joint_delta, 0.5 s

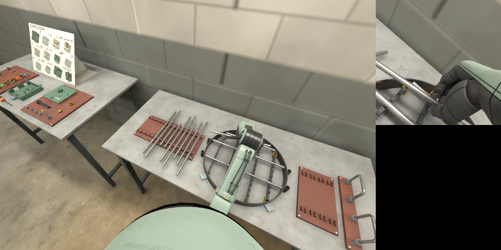R joints 35 16 108 8 -76 -11, 610 -309 83, 17 -9 -98, 90 -38 19, 6, tips 19 43 148, 31 68 150, 8 69 150, -14 51 67. Torso joints 616. Head -3 49. Camera 108 -4 774, 66 -4 -75, -6 -100 0

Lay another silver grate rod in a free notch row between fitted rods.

R552497456496566512494t503525490i498488495m499489495r500499500
